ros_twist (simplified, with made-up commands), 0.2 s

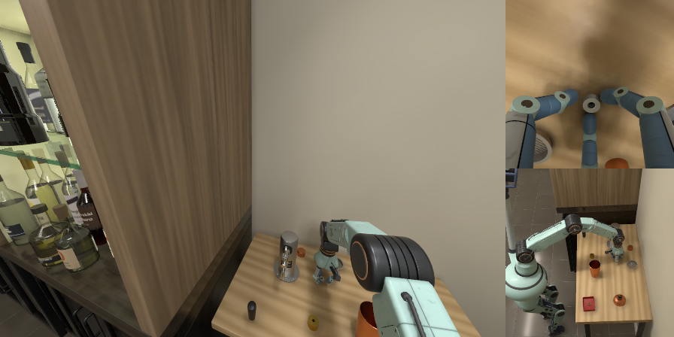R 595 -118 14, -1 0 -100, 49 87 0, 32, tips 0 -25 145, 21 12 145, -20 11 145. Camera 67 207 727, 94 -3 -34, -3 -100 0

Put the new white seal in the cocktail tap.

twist: {linear: {x: -0.002, y: 0.001, z: -0.003}, angular: {x: 0.00, y: 0.00, z: 0.00}}
gripper: {position: 0.036}
thumb: {thumb_x: 0.000, thumb_y: -0.002, thumb_z: 0.005}
index: {index_x: 0.007, index_y: 0.007, index_z: 0.006}
middle: {middle_x: -0.016, middle_y: 0.009, middle_z: 0.007}
